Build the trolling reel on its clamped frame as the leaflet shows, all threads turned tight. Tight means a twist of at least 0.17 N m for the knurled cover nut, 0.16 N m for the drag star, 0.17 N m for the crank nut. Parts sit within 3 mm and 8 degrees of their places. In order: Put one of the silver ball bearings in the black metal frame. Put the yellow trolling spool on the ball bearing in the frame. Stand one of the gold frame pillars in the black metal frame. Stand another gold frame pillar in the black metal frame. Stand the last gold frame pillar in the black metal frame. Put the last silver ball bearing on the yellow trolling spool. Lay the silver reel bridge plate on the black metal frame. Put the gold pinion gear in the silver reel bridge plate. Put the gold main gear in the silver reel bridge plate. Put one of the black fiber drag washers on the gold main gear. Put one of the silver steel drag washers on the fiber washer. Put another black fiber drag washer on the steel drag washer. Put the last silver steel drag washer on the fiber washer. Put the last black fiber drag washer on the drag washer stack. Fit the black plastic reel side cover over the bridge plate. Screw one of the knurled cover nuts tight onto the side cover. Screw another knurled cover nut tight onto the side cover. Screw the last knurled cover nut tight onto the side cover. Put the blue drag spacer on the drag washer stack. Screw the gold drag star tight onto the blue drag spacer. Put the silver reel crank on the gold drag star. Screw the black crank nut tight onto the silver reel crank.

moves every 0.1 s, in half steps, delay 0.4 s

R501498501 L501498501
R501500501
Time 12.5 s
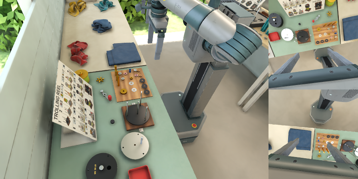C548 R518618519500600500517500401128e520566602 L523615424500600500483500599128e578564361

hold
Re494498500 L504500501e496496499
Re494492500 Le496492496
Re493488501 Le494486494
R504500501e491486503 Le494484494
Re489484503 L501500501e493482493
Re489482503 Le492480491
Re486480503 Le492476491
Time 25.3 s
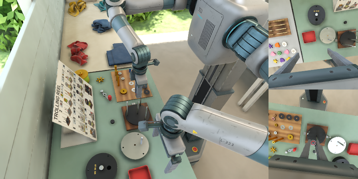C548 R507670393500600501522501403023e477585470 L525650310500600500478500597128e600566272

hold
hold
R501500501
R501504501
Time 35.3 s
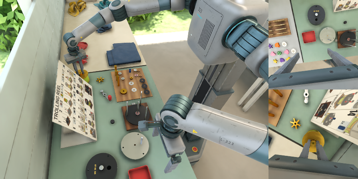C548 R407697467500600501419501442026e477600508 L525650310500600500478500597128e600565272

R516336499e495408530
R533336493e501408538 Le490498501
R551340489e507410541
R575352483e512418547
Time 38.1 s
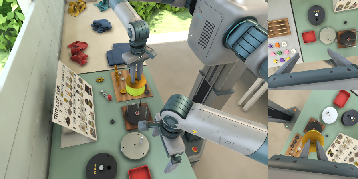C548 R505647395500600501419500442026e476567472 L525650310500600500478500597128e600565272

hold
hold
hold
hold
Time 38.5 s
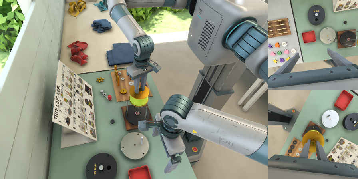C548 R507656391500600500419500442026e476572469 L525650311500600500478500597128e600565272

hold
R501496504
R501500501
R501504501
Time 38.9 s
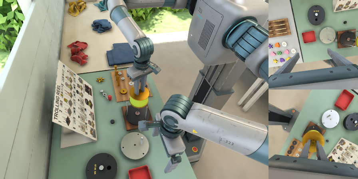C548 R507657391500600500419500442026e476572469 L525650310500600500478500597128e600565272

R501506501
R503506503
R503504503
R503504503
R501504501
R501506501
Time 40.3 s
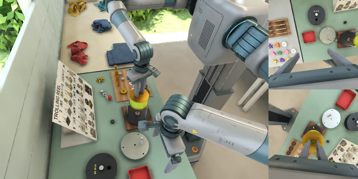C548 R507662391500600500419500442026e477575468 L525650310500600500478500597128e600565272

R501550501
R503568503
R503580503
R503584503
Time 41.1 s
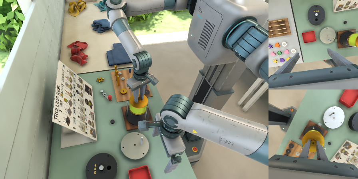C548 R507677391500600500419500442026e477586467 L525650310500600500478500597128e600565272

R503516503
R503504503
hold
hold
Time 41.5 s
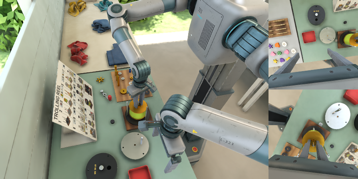C548 R507687391500600500419500442026e478593466 L525650310500600500478500597128e600565272

R501500504500500500512
hold
hold
R501500501
R501492501
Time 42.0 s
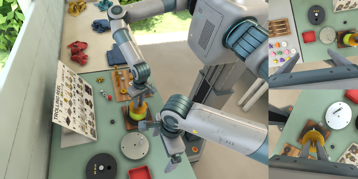C548 R507688391500600500419500442037e479593466 L525650310500600500478500597128e600565272

R501478501
R501456501
R501434501e493452501
R497414514
R485404537
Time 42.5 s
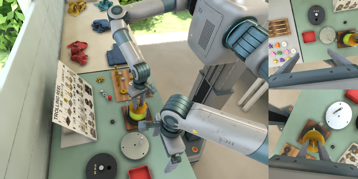C548 R507688391500600500419500442038e479593466 L525650310500600500478500597128e600565272

R468412567
R451438601
R438466628500500500495
R432488642
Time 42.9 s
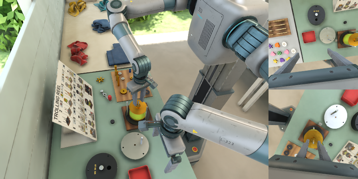C548 R507676393500600500419500442038e477584469 L525650310500600500478500597128e599565272

R429500645
R429510645e505494649
R430520643e514498646
R430528643e521498642
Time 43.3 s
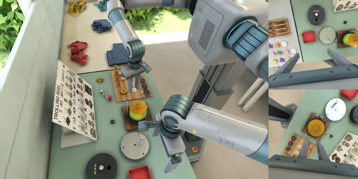C548 R497668411500600500419499442033e473578489 L525650311500600500478500597128e599565272

R433534638
R438542628
R448546607
R462552582
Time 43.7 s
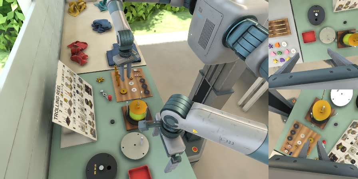C548 R485671434500600500419500442033e475577514 L525650310500600500478500597128e600565272

R477550553
R488542528
R496528513
R499514504
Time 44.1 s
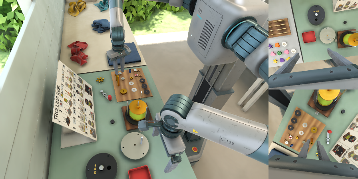C548 R476678452500600500419500442033e480580532 L525650311500600500478500597128e600566272

hold
hold
hold
R501504501
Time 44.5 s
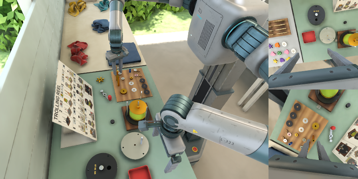C548 R474684455500600500419500442033e481584534 L525650310500600500478500597128e600566272

R503510500
R504520501
R504528501
R503536503
R501540501
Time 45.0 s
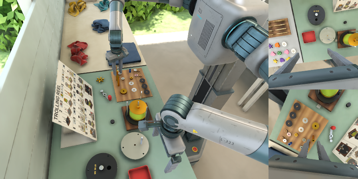C548 R474685455500600500419500442033e480584534 L525650310500600500478500597128e600566272

R501538501e499522487
R501532501e499516490
R503520503
R501512504500500500467
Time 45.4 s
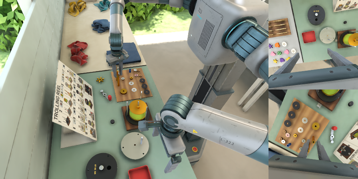C548 R474691455500600500419500442033e480588533 L525650310500600500478500597128e600566272

hold
hold
hold
hold
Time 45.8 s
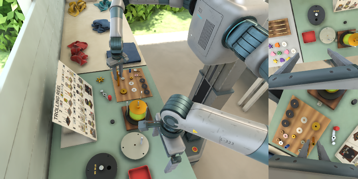C548 R474695455500600500419500442031e480590532 L525650310500600500478500597128e600565272

hold
R501486501
R501470501
R501446499
R504426493
R510406470
R518398444e481442455
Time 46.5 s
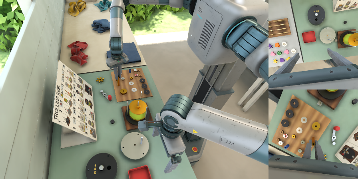C548 R474694455500600500419500442014e480589532 L525650310500600500478500597128e600565272

R524396413
R530400393
R534408380
R537414375
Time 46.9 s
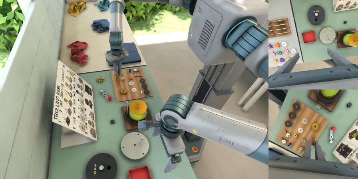C548 R475682453500600500419500442014e479582530 L525650311500600500478500597128e600565272

R537422369e482460375
R537428366e489460366
R538434365
R540440363
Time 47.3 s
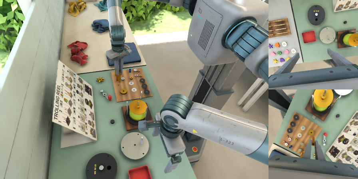C548 R479666435500600500419500442014e475573514 L525650310500600500478500597128e600566272

R538448368
R535460376
R531478394
R525492417
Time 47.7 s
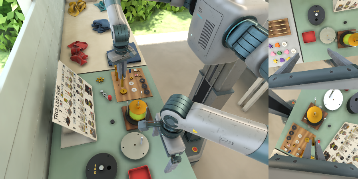C548 R485655413500600501419501442014e473567492 L525650310500600500478500597128e600565272

R516506448
R509514472
R504512490
hold
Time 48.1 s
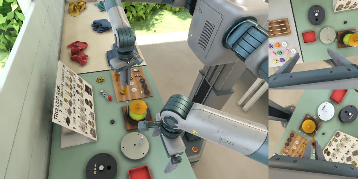C548 R490649393500600501419501442014e476566473 L525650310500600500478500597128e600565272

hold
hold
R503500503
R500502503
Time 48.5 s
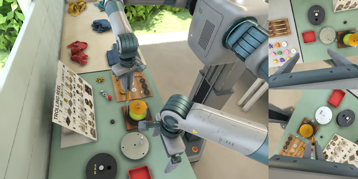C548 R492651387500600500419500442014e476567470 L525650310500600500478500597128e600565272

R500506503
R499508504
R501508504
R501508504
R503506503
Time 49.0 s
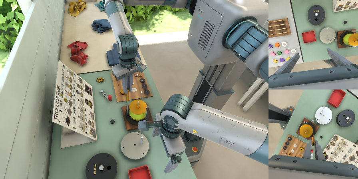C548 R492652387500600500419500442014e476568470 L525650310500600500478500597128e600565272

R501506501
R501508501
R501510501
R503510503
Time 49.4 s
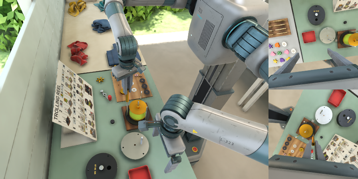C548 R492653387500600500419500442014e476569470 L525650310500600500478500597128e600565272

R503508503
hold
hold
hold
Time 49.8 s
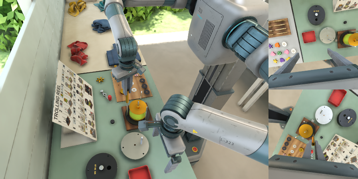C548 R491655387500600500419500442014e476570469 L525650310500600500478500597128e600565272

hold
R503506503
R503516503
R501532504
R500544503
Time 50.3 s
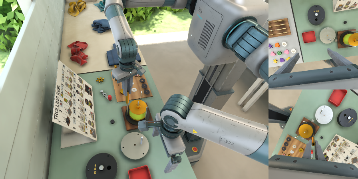C548 R492656387500600500419500442014e476570469 L525650310500600500478500597128e600565272

R500562503e503534489
R501576501e503546492
R503588503e504556490
R501596504e506562489
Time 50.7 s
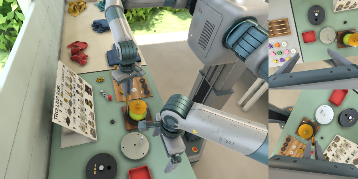C548 R492660387500600500419500442014e476573469 L525650310500600500478500597128e600565272

R501590501499500501500e507562490
R501580504e507556493
R501564501e507544493
R503550503
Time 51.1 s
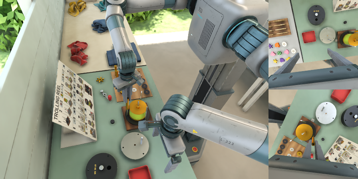C548 R492674387500600500419500442014e477581467 L525650310500600500478500597128e600565272

R501532501
R501518501
hold
hold
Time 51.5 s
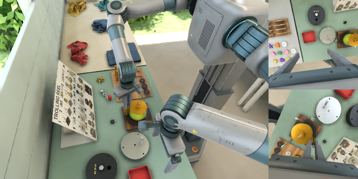C548 R492686387500600500419500442014e478589466 L525650310500600500478500597128e600565272

hold
hold
R501498504500500500512
hold
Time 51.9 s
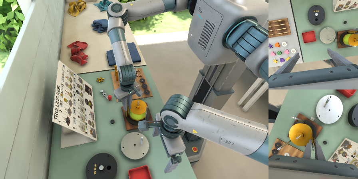C548 R491689387500600500419500442014e478591466 L525650310500600500478500597128e600565272

hold
hold
R501490501
R501478501
R501456501
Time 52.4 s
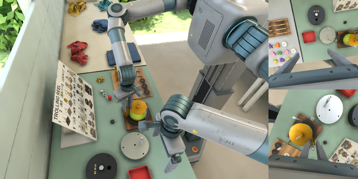C548 R491689387500600500419500442026e478591466 L525650310500600500478500597128e600565272

R503432503
R501408507500502500500
R500386517500508500500
R491392548500520500500
R479420593500534500500
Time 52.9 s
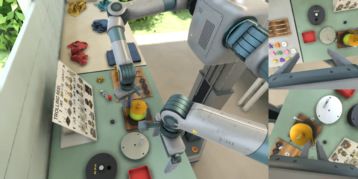C548 R491685387500600500419500442026e478587467 L525650310500600500478500597128e600565272

R470458633500548500507
R463486654499556499500e484482650
R461502661499562499500
R463512659501566499500
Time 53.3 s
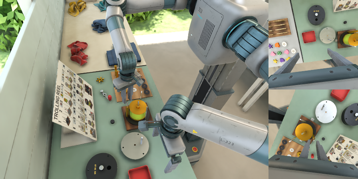C548 R491668391499600500415499447026e475576475 L525650310500600500478500597128e600565272

R466520659501568499500
R466526659501568499500
R464530658501568499500e528512649
R463536659500566500500
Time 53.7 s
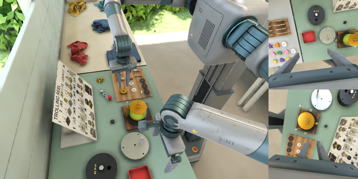C548 R484666415500600499403499476033e473574500 L525650311500600500478500597128e600565272

R464540652500562500500
R467542641500556500500
R473548621503548500500
R480550595503538500500e533526568
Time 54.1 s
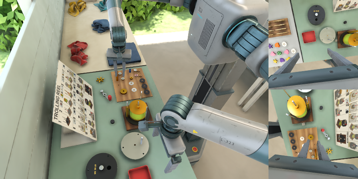C548 R478670441500600499401500514033e477577525 L525650310500600500478500597128e600566272

R486546563501526501500e521518538
R492538535500516500500e510514516
R498528516500508500500e503514503
hold
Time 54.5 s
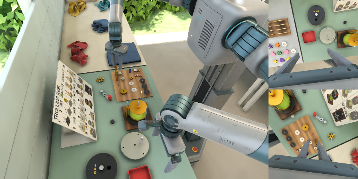C548 R473677463500600499410500544033e485581543 L525650311500600500478500597128e600566272

hold
R501500501
hold
hold
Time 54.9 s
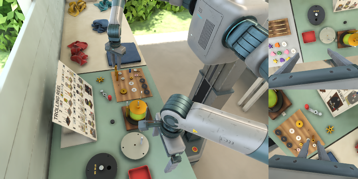C548 R471684469500600500415500553033e486583546 L525650311500600500478500597128e600565272

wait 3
R501500501
hold
hold
R503504500
R503510500
R503520500
R503528500
R503536500
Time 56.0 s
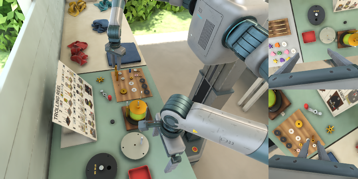C548 R471684469500600500415500553033e486583546 L525650311500600500478500597128e600565272

R503538500
R501536501
R500530503
R500520503
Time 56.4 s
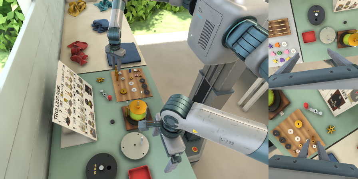C548 R471689468500600500415500553033e486586545 L525650311500600500478500597128e600565272

R503512503500500500467
R501506501
hold
hold
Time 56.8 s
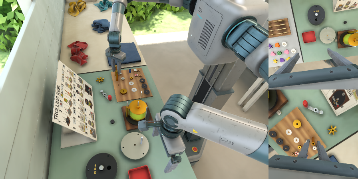C548 R471694468500600500415500553033e486589544 L525650311500600500478500597128e600565272

hold
hold
R501488501
R501472501
R503444497
